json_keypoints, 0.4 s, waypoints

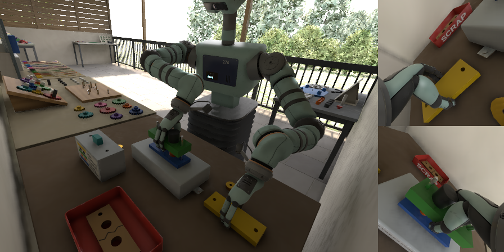R 576 84 871, 0 0 -100, 99 -17 0, 37, tips 12 14 104, 19 65 105, 6 61 104. L 617 340 794, 1 0 -100, -99 13 -1, 49, tips 13 -8 105, 20 -69 105, 5 -69 105. Base. Camera 947 408 1185, -74 -50 -44, -59 81 7
{"right": {"points": [575.8, 84.9, 991.1, 548.3, 89.1, 871.0, 604.2, 79.7, 871.2], "thumb": [12.4, 13.9, 103.9], "index": [19.4, 64.9, 104.9], "middle": [5.6, 61.4, 103.8]}, "left": {"points": [616.0, 340.1, 913.6, 582.5, 344.2, 793.4, 650.8, 335.2, 793.8], "thumb": [12.6, -7.8, 104.6], "index": [20.4, -69.2, 105.0], "middle": [5.2, -69.5, 105.2]}, "base": [0.0, 0.0, 0.000]}

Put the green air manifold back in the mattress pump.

{"right": {"points": [576.6, 84.9, 989.5, 544.8, 90.1, 869.4, 608.7, 79.3, 869.5], "thumb": [12.4, 10.4, 104.5], "index": [19.8, 70.0, 105.4], "middle": [4.9, 67.7, 104.4]}, "left": {"points": [616.1, 340.0, 913.5, 590.1, 343.2, 793.4, 643.5, 336.1, 793.7], "thumb": [13.6, -25.4, 102.6], "index": [19.9, -60.2, 104.1], "middle": [5.5, -60.8, 103.3]}, "base": [0.1, -0.1, 0.000]}
